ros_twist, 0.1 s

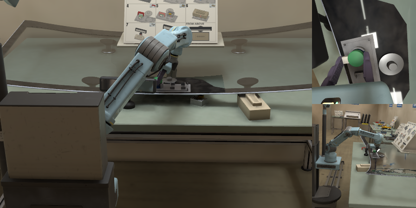R 598 -235 942, 0 45 -89, 100 -1 0, 48. Base. Camera -1383 -354 1632, 92 6 -38, 6 -100 -1

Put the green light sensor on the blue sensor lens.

twist: {linear: {x: -0.001, y: 0.002, z: -0.024}, angular: {x: 0.00, y: 0.00, z: 0.00}}
gripper: {position: 0.040}
cmd_vel: {linear: {x: 0.000, y: 0.000}, angular: {z: 0.00}}
